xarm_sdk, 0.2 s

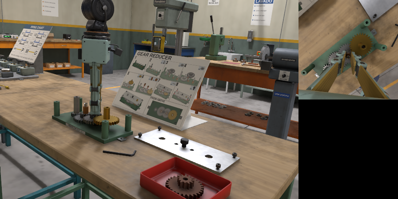R 620 -133 82, 0 0 -100, -72 -70 0, 18. Base. Camera 37 -883 356, 74 63 -24, 66 -75 7
arm.set_servo_cartesian([619.9, -132.8, 82.5, -179.8, 0.0, -45.7])
arm.set_gripper_position(88)
base.move(0.0, 0.0, 0.0)

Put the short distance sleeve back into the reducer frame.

arm.set_servo_cartesian([619.9, -132.8, 81.5, -179.8, -0.1, -45.7])
arm.set_gripper_position(162)
base.move(-0.1, -0.1, 0.0)
